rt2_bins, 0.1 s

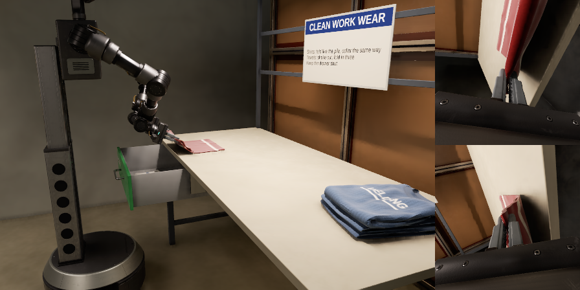R 491 -129 907, 90 -5 -43, -43 1 -90, 6. L 477 122 907, 90 4 -43, -43 -2 -90, 7. Base. Camera 158 -1963 1340, 29 93 -24, 95 -30 -1

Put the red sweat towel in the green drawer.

0 128 128 138 128 133 130 243 128 128 137 128 133 126 241 128 128 128
